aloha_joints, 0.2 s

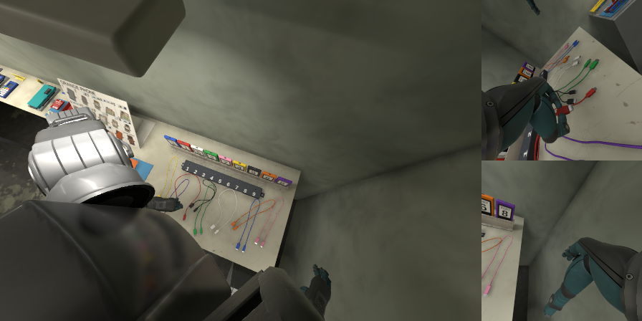R joints -54 13 4 143 5 -52 9, 251 -266 257, -1 0 -100, 100 0 -1, 96, tips 15 -12 123, 21 106 124, 4 106 125, -13 107 122. L joints -26 60 -86 93 -94 -57 111, -38 292 61, 24 12 -96, -72 69 -9, 4, tips 18 -33 106, 18 -60 108, 6 -45 63, -10 -43 56. Torso joints 692. Base. Camera 191 42 967, 19 25 -95, 80 -59 0
[-0.447, 1.049, -1.496, 1.620, -1.646, -0.992, 1.942, 0.05, 0.018, -0.033, 0.106, 0.018, -0.060, 0.108, 0.006, -0.045, 0.063, -0.010, -0.043, 0.056, -0.950, 0.219, 0.071, 2.489, 0.087, -0.908, 0.164, 1.00, 0.015, -0.012, 0.123, 0.021, 0.106, 0.124, 0.004, 0.106, 0.125, -0.013, 0.107, 0.122, 0.692, 0.000, 0.000, 0.000]

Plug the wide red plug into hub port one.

[-0.473, 1.060, -1.471, 1.627, -1.653, -1.104, 1.829, 0.00, 0.018, -0.040, 0.103, 0.019, -0.054, 0.105, 0.006, -0.045, 0.063, -0.011, -0.042, 0.056, -0.950, 0.218, 0.071, 2.489, 0.086, -0.908, 0.164, 1.00, 0.015, -0.012, 0.123, 0.021, 0.106, 0.124, 0.004, 0.106, 0.125, -0.013, 0.107, 0.122, 0.692, 0.000, 0.000, 0.000]
